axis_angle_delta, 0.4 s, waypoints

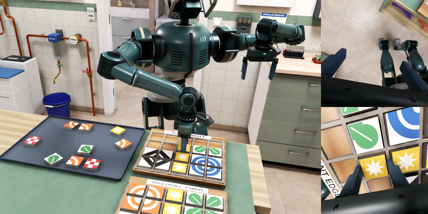R 459 -126 36, 0 -1 -100, 89 -46 1, 50. L 320 241 244, 0 1 -100, -22 -98 0, 110. Base. Camera 1247 -456 640, -85 25 -46, 26 96 3

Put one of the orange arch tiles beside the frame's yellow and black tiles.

right position: -0.1 -1.5 2.2; rotation: -0.94 -0.32 0.09 0.1
left position: 0.0 0.0 0.0
base: 0.0 0.0 0.0
